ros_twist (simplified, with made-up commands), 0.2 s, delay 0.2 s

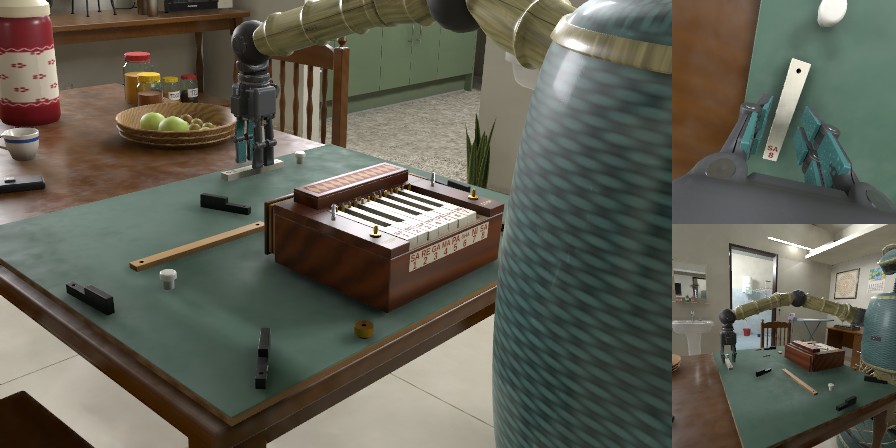R 1022 -323 50, 0 0 -100, -100 1 0, 41. Base. Camera -169 682 508, 64 -68 -36, -72 -70 3

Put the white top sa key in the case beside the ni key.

twist: {linear: {x: 0.000, y: 0.000, z: 0.000}, angular: {x: 0.00, y: 0.00, z: 0.00}}
gripper: {position: 0.041}
cmd_vel: {linear: {x: 0.000, y: 0.000}, angular: {z: 0.00}}
